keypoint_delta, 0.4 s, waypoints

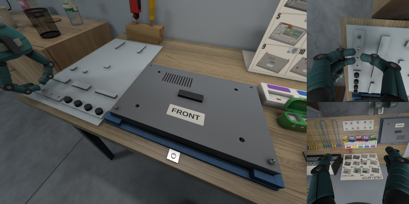R 468 -247 49, 0 100 0, -93 0 37, 126, tips 0 -75 146, 12 74 147, -12 74 147. L -322 213 246, -2 100 -3, 37 4 93, 9, tips 0 14 130, 12 -13 131, -12 -12 131. Base. Head 22 49. Camera 237, 0 75 66, 100 0 0

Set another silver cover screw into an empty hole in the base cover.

R500500500500500500500499500 L499518502498500495502501503t500501500i500500500m500500500
